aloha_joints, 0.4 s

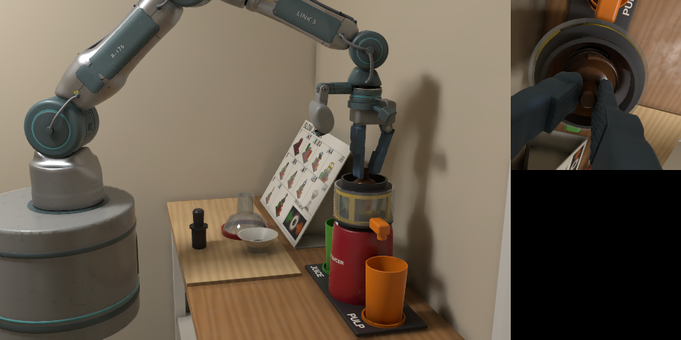R joints 35 38 79 0 64 -107, 547 -370 282, -1 0 -100, -95 32 1, 15. Torso joints 326. Camera -261 -1336 610, 48 84 -25, 87 -50 0
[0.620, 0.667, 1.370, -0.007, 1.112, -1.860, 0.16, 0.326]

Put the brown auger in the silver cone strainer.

[0.620, 0.670, 1.368, -0.006, 1.115, -1.861, 0.74, 0.326]
